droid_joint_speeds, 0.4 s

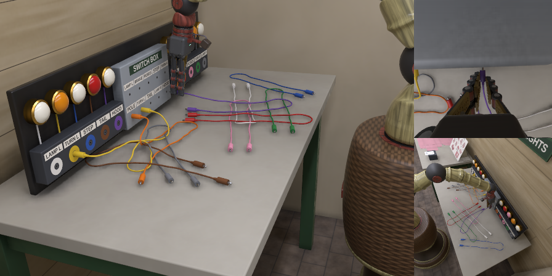R joints 10 30 22 71 2 49 -11, 750 -117 867, 15 0 -99, 1 -100 0, 13. Torso joints 97. Base. Camera 127 1161 1331, 35 -84 -42, -93 -37 -4

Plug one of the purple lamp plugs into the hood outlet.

[0.00, 0.00, 0.00, -0.01, 0.00, 0.01, 0.00, 0.94, 0.000, 0.000, 0.000, 0.000]
